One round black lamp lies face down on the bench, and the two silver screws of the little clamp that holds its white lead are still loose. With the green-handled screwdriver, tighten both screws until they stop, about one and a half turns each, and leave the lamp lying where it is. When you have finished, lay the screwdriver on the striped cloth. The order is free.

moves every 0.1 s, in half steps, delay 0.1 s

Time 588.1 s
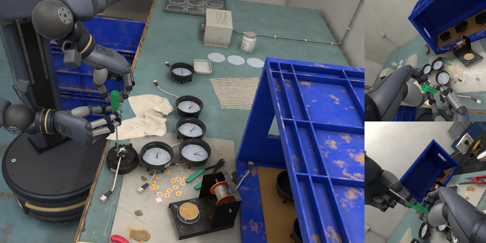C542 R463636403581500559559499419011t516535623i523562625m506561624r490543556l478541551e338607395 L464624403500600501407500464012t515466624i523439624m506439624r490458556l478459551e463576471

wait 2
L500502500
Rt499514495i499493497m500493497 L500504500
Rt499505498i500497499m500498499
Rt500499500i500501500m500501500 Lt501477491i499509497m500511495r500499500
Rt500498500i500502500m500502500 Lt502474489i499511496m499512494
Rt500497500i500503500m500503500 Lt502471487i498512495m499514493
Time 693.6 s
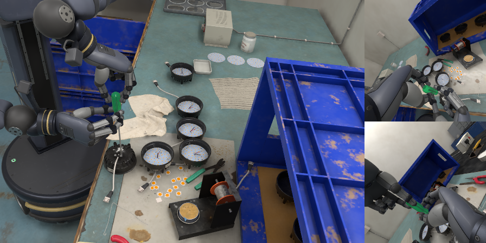C542 R465635402581499559559500419012t515534624i524562626m506561625r490543556l478542551e338611396 L465623402500600500407501464014t515470624i524441626m506441625r490460566l479461559e463574471

Lt502479493i498511496m499509496r500500497
Lt502478492i498512495m500510495r500500497l501499497
hold
Lr500500497
Li498511496r500500497l500500498
hold
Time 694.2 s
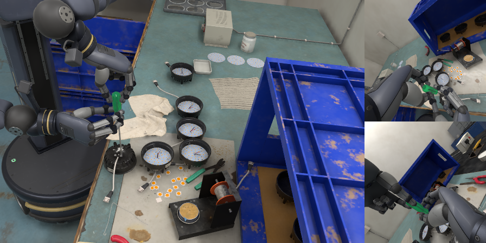C542 R465635402581499559559500419012t515534624i524562626m506560625r490543556l478542551e338611396 L465623402500600500407500464012t516468624i524441625m506441625r490460560l479460554e463574471

Lr500499497l500500498
hold
L502502499t501479493l500499498
Rt500515495i499492497m500493497 L502504499
Rt500505499i500497499m500498499 Li498510496m499509496r499499499l500499499
Rt500499500i500501500m500501500 Lt502476491i498512496m499510495l500499499
Rt500498500i500502500m500502500 Lt502474489i498513495m499512494r500498499
Rt499497500i499503500m500503500 Lt503471488i498514495m500513494
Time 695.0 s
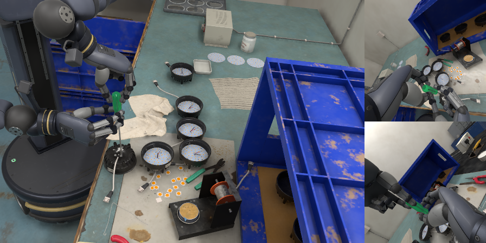C542 R465635402581499559559500419015t515533624i524563626m506562625r490543556l478542551e338611396 L465623402500600500407501464012t515468624i524441625m505441624r490458556l478459551e463574471

Rt499496500i500504500m500504500 L500504500
Rt500495500i500504500m500505500r500499502l500498504 Lt504473489i497514494
Rt500495500r500498506l500499503 Lt504474489i496514494
Rm500502500r500499504l501498506
Rr500499503 Lt505475490i496513495
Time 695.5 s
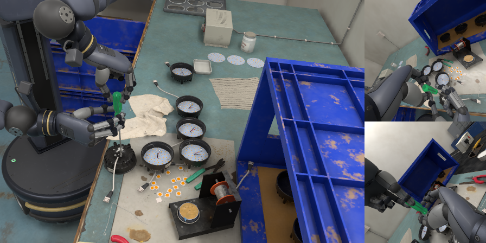C542 R465636402581500559559500419026t515527624i524568626m506568625r490541560l478540554e338611396 L465623402501600500407501464010t514466624i525441625m506441625r490457556l478458550e463574471

Rr500500502l500500503 L500504500
R503498501l500500502 L504504502t505476491m499512494
R506498501r500500502l500500502 L507504503498506501500
Rr500500502 L506504501499542503500
Rr500500502 L503504501501582502500
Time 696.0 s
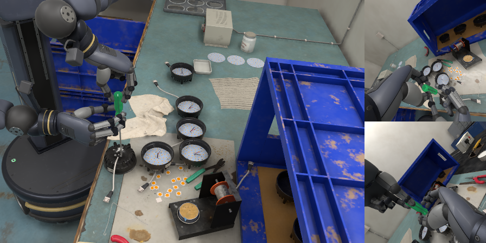C542 R465636402581500559559500419027t515526624i524568626m506568625r490541563l478539558e338611396 L466624403500600500405500469011t514466624i523440625m505441624r490457556l478458550e464574471

Rr500500502 L501504502500602500500e588482557
L501504502500604500500
R501500502 L501504502500606500500
Rr500499501 L499506503501606502500e572496570
L499506503501606502500
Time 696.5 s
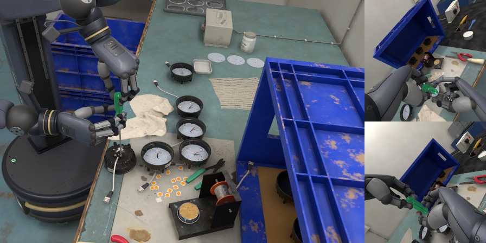C542 R465636402581500559559500419027t515526624i524568626m506568625r490541565l478539559e339611396 L466624403500600500423500564011t516466624i523440625m505442624r490457556l478458550e488571489

L499506503500604500500
L501506502500600500500
L501506502500596500500e530510542
L502506499501590502500
L502506499500586500500t502476490i498515494m501511495
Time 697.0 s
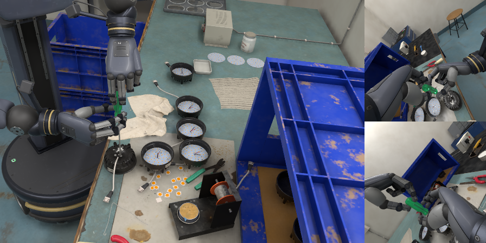C542 R465636402581500559559500419027t515526624i524568626m506568625r490540566l478539559e339611396 L466623403501600501501499600011t516467624i523440625m505442624r490457556l478458550e498574501

L502506499500586500500
L503506501501586502500
L500506500501586502500
L500506500501590502500
L498506501501598502500
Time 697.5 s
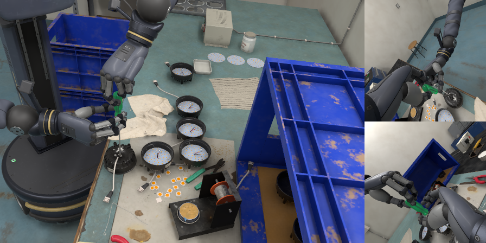C542 R465636402581500559559500419027t515526624i524568626m506568625r490540566l478539559e339611396 L467623403501600500571500570011t516467624i525440625m506442624r490457556l478458550e493583495

L498506501501590502500
L498506501501574502500
L499506503502560499500
Re500498500 L499506503502554499500e417470435
L501506502502536499500
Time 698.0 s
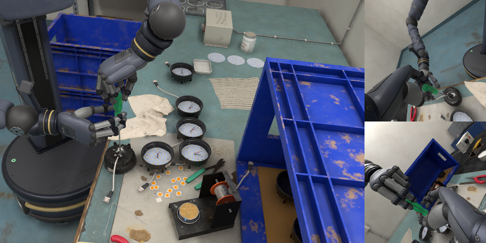C542 R465636402581500559559500419027t515526624i524568626m506568625r490540566l478539559e339611396 L466624403500600500599500512011t516467624i525440625m506442624r490457556l478458550e475580478

hold
L501506502502504499500
hold
hold
R499498498t500502500i500498500m500498500
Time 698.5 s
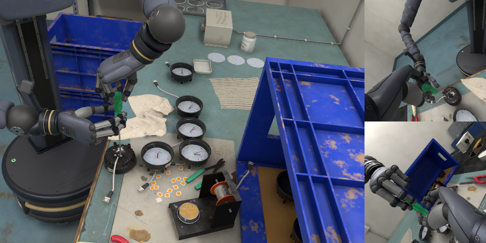C542 R465636402581500559559500419027t515526624i524568626m506568625r490540566l478539559e339611396 L466624403500600499600500505011t516466624i525440625m506442625r490457556l478458550e471578475

R497496499500502500500t501504499i500497499m500498499
Rt500503500i500496500m500497500
R500500500t500504500i500495500m500495500
hold
Rt500503500i500495500m500495500 Lt501476491
